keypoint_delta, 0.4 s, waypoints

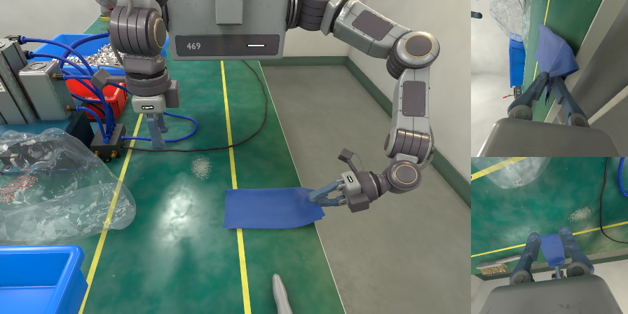R -134 310 413, 0 100 0, -7 0 100, 29. L 181 466 391, -94 34 -7, 34 94 2, 2. Base. Camera 494, 1 66 75, 100 -2 0

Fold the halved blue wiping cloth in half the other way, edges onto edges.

R500500500500500500500500500 L441417496565585508555603507 B500500500
